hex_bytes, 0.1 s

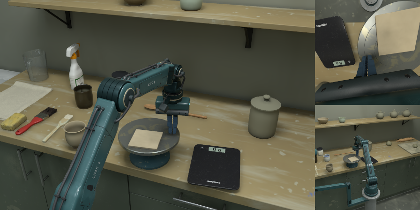R 41 660 984, 0 100 0, -99 0 16, 4. Camera 784, -1 49 87, 100 2 0

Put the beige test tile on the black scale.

8778D37BA8017FE846995
